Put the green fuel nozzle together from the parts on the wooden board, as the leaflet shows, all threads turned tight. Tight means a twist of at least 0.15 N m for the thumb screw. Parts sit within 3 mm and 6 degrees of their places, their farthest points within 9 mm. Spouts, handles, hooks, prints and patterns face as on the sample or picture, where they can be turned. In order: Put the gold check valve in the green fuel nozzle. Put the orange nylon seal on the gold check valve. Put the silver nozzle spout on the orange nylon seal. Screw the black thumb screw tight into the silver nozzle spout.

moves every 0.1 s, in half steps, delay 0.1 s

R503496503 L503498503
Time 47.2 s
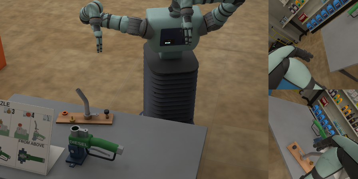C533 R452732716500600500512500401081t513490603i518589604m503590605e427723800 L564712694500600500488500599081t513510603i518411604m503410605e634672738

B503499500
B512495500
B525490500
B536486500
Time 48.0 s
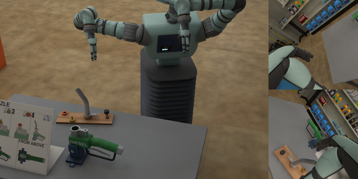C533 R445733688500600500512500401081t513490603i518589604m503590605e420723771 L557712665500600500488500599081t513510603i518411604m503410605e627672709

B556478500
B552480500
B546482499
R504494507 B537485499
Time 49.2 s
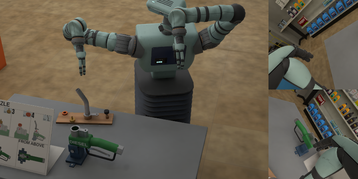C533 R437733657500600500512500401081t513490603i518589604m503590605e412723740 L549712634500600500488500599081t513510603i518411604m503410605e619672677

hold
hold
hold
hold
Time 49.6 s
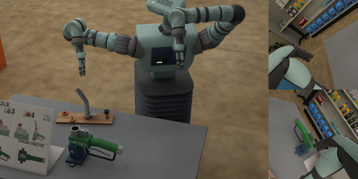C533 R437732657500600500512500401081t513490603i518589604m503590605e412723741 L549711634500600500488500599081t513510603i518411604m503410605e619672678

R501494501 L501494501
R503484503e500484503 L501484504e495482510
R503470506e498466507 L501470507e493462519
R501456507497500500500e497454508 L502456509497500500500e493450522
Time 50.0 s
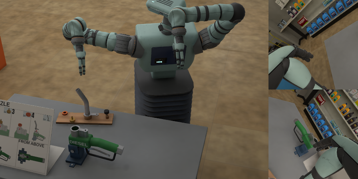C533 R437729657500600500512500401081t513490603i518589604m503590605e412720741 L549708634500600500488500599081t513510603i518411604m503410605e618668680

R501450507e496448504 L502448509e493450519
R501446504e494448500 L501446504e492450518
R503450500e494450497 L503452500e492454515
R503456500e494454500 L504458499e495458512
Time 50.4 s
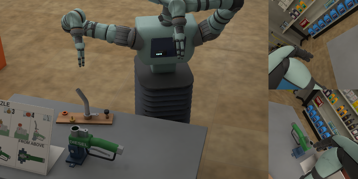C533 R437718658500600499512499401081t513490603i518589604m503590605e411708742 L549697635500600499488501599081t513510603i518411604m503410605e617657685

R501460501e496458501 L503462500e495460510
R503458503e496458501 L501460501e494458511
R503458503e496456498 L501458504e494458511
R503456503e496456498 L503458503e495460510
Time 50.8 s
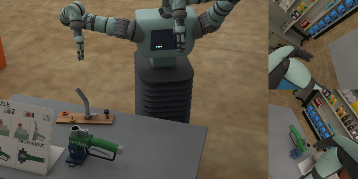C533 R437710657500600499512499401081t513490603i518589604m503590605e410699742 L549688635500600499488501599081t513510603i518411604m503410605e616647688

R501460501e496458498 L503462500e495462507
R503458500e496458498 L503460500e494460508
R503458500e496458498 L503458500e494460508
R501458501e496458498 L501458501e495460507
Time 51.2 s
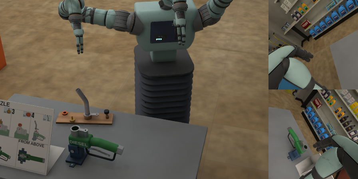C533 R437701657500600499512499401081t513490603i518589604m503590605e409689742 L549680635500600499488501599081t513510603i518411604m503410605e615638690

R503456503e497458497 L503458503e494460505
R503458503e497458497 L504460502e494460505
R503460500501500501500e497460497 L503462500e496462504
R503466500e497464497 L503468500501500501500e496464501
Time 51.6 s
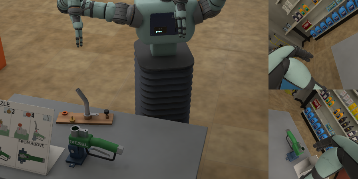C533 R437692657500600500512500401081t513490603i518589604m503590605e408680741 L549671635500600499488501599081t513510603i518411604m503410605e614629691

R503478500e497476500 L503480500e496472501
Re499494499 L503492500e496488498
R501496501
hold
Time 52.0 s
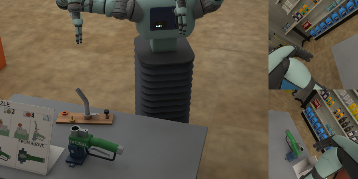C533 R437690657500600500512500401081t513490603i518589604m503590605e408677741 L549670634500600500488500599081t513510603i518411604m503410605e614626691

hold
hold
hold
R500494503499502499500
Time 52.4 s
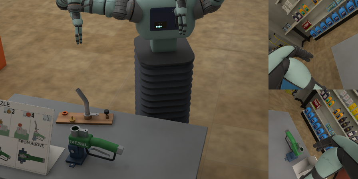C533 R437690657500600500512500401081t513490603i518589604m503590605e408677741 L549669634500600500488500599081t513510603i518411604m503410605e614626691

R490492498499506499500
R476492492496510498500e497516494
R465492485493518495500e496526493
R453490481492524494500e496530487
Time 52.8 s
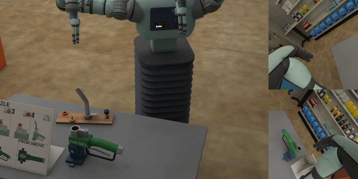C533 R433689655502600498506498400081t513490603i518589604m503590605e408679740 L549669634500600500488500599081t513510603i518411604m503410605e614626691

R440492476490528492500e497536484
R432496472491534490500e497542479
R425500468492538488500e497542470
R423508462492542485500e501548459 Le496500498
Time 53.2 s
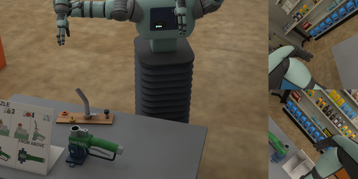C533 R417689647509599490479492403081t513490603i518589604m503590605e407688735 L549669634500600500488500599081t513510603i518411604m503410605e614626691

R423516456492544485500e504554448
R429522451495544486500e507552439
R436528444498544483500e511542431
R447532438501544483500e515536419
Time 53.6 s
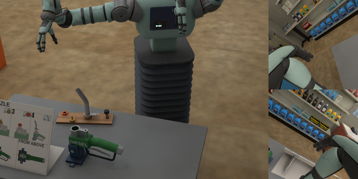C533 R401695636518597483447495415081t513490603i518589604m503590605e408698722 L549669634500600500488500599081t513510603i518411604m503410605e614626691

R462528432502542487500e522530410
R478524425505540490500e529522407
R493516423505538493500e533508403
R502506425506536497500e537496404 L503496503
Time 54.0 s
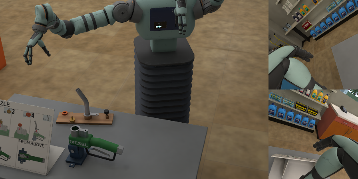C533 R395701621521596482427503432081t513490603i518589604m503590605e412702707 L549669634500600500488500599081t513510603i518411604m503410605e614626691

R509498427507536499500e543488407
R516490429506538500500e547478412
R520482433504538504500e550470418
R523476442503536506500e552468426
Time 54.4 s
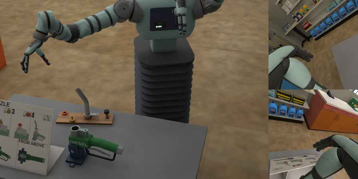C533 R397701605518597482411508455081t513490603i518589604m503590605e421699687 L549669634500600500488500599081t513510603i518411604m503410605e614626691

R524472452501536507500
R523468460500532508500
R523466469498528510500
R521466478497522511500
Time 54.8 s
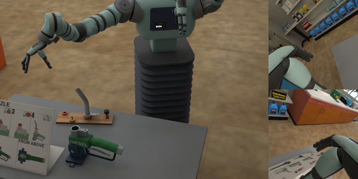C533 R401695593507598480402503481081t513490603i518589604m503590605e435689670 L549669634500600500488500599081t513510603i518411604m503410605e614626691

R516470485498516510500
R510476493500512506500
R506486500
R503494503499502501500
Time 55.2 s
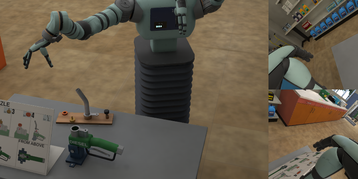C533 R403690591500598479400498490081t513490603i518589604m503590605e439685666 L549669634500600500488500599081t513510603i518411604m503410605e614626692

R503496503499500501500
hold
hold
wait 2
R505494506
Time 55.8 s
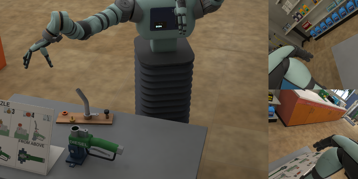C533 R403690590500598478401498490081t513490603i518589604m503590605e439686666 L549669634500600500488500599081t513510603i518411604m503410605e614626691

R505492509
hold
R504494504
hold
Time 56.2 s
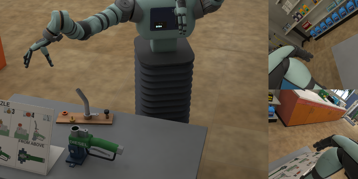C533 R404690591500598478401498490081t513490603i518589604m503590605e439686667 L549669634500600500488500599081t513510603i518411604m503410605e614626691

hold
hold
hold
Ri501500500m501500500
Ri502500500
Rm502500500
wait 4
R502512514500496500500t500503501i500493501m500496500
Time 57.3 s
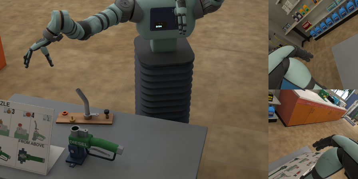C533 R404690591500598478401498490081t513490603i520589604m506590605e439686666 L549669634500600500488500599081t513510603i518411604m503410605e614626691

R501532528501490501500t500509501i500488501m500491500
R499554544501482501500t500511501i500486501m500488500e452566549
R497570556503476503500t500512500i500488500m500488500e441574572
R500578562503470503500t500511500i500489500m500488500
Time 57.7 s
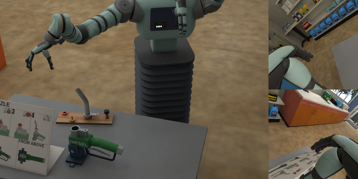C533 R404697596500598479402497483070t513497605i520578606m505582605e433695673 L549669634500600500488500599081t513510603i518411604m503410605e614626691

R501578564504464502500t500511500i500489500m500488500
R503576560506462503500t500513500i500489500m500488500
R504572555506462503500t500511500i500488500m500488500
R504568553506464503500t500510500i500494500m500489500
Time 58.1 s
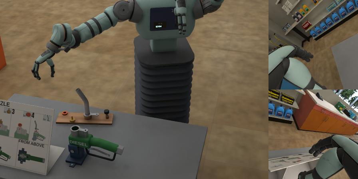C533 R403717610503598482411494455038t513513605i520562606m505565605e419712697 L549669634500600500488500599081t513510603i518411604m503410605e614626691

R505566550504464504500t500509500i500495500m500495500
R505564547503462503500t500504500m500496500
R505562547504462502500m500499500
R505560547506464503500t500506499i500496499m500495499
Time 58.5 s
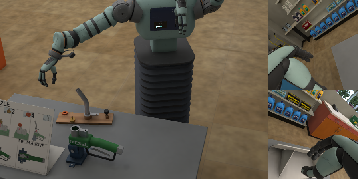C533 R404732621504599486428493431022t513521605i520556606m505557605e416720714 L549669634500600500488500599081t513510603i518411604m503410605e614626691

R506560546504464504500t500502500i500500499m500499500
R508560544504464504500t500501500i500501500
R510560544504462504500
R510560544504462504500
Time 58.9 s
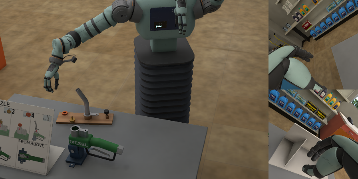C533 R405746630504599490449494414019t513524605i520555605m505555605e418727727 L549669634500600500488500599081t513510603i518411604m503410605e614626691

R512562546506464503500e516528548
R515562546504464502500
R516564548503462503500
R517568549504462504500
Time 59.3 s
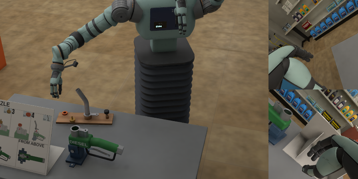C533 R408761640504600494476495403020t513523605i520556605m505555605e421732738 L549669634500600500488500599081t513510603i518411604m503410605e614626691

R520572549504464504500
R523576552504464504500
R524582556504464504500e527524535
R524584551504468504500e530526527
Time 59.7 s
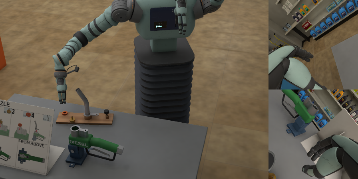C533 R411776650502600497500497400020t513523605i520556605m505555605e424735745 L549669634500600500488500599081t513510603i518411604m503410605e614626691

R522582539503474503500e528526516
R517566519501482501500e521522500
R511546503e515518489
R507520499501498501500e508510490
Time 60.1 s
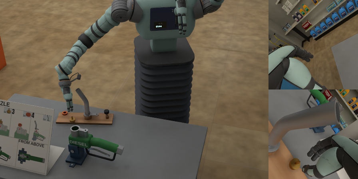C533 R415793658500600499519499402020t513523605i520556605m505555605e430740749 L549669634500600500488500599081t513510603i518411604m503410605e614626691

R504504502
hold
hold
hold
